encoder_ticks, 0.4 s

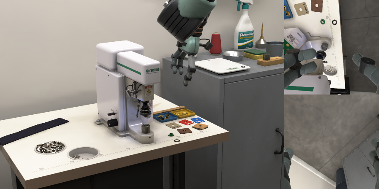R joints 25 0 83 0 -108 -90, 545 -236 273, 0 0 -100, 0 100 0, 126, tips 0 -75 146, 12 74 147, -12 74 147. L joints 0 41 92 27 -93 35, 416 516 236, -2 24 -97, -82 -56 -12, 58, tips 0 44 144, 12 -31 132, -12 -31 132. Torso joints 930. Camera -1071 194 646, 91 28 -30, 29 -96 -2
2331,2047,2990,2046,823,1023,126,0,-75,146,12,74,147,-12,74,147,2053,2509,3095,2350,987,2451,58,0,44,144,12,-31,132,-12,-31,132,930

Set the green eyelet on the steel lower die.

2331,2047,2991,2046,823,1023,126,0,-75,146,12,74,147,-12,74,147,2108,2453,3008,2220,1074,2122,27,0,28,129,12,-16,130,-12,-16,130,930
